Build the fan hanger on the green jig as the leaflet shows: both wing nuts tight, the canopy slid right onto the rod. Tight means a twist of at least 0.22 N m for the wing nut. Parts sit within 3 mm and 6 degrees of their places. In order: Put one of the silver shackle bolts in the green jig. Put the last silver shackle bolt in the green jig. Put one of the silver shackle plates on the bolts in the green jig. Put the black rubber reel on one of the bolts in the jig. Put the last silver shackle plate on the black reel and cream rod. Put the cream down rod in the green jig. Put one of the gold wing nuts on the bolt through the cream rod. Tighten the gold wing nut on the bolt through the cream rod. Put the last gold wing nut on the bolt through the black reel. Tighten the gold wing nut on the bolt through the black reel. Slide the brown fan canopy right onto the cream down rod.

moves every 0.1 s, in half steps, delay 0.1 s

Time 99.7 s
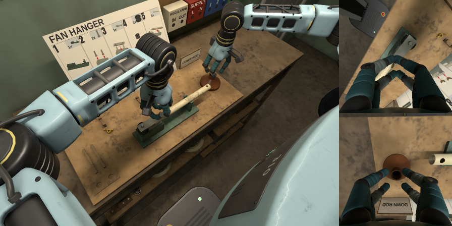C557 R553632383501600501422501438025t519479631i519521631m481521631r481479631e623565357 L497623325500600500400500505000t519503630i519493630m481497630r481508630e453564262

L498524497500432500500
L501522497500526500500
L501516497502602499500
L501508497502642499500
L500502496500656500500
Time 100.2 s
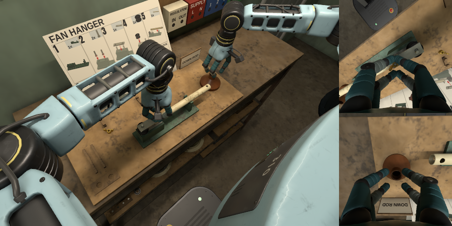C557 R553632383501600501422501438025t519479631i519521631m481521631r481479631e623565357 L497626325500600500401500511000t519503630i519493630m481497630r481508630e453565262

L498500497500662500500
L499500498500662500500
L499500498500664500500
L501500497500664500500
L500500496500664500500
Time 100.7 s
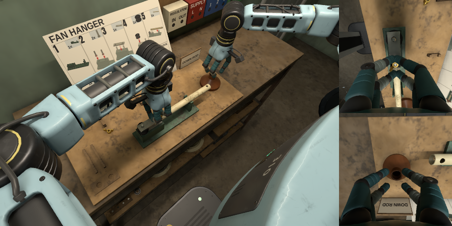C557 R553632383501600501422501438025t519479631i519521631m481521631r481479631e623565357 L497626325500600499462501593000t519503630i519493630m481497630r481508630e453564262

L500500496500664500500
L500500496502664499500
L501500497502664499500
L501500497502664499500
L501500497500664500500
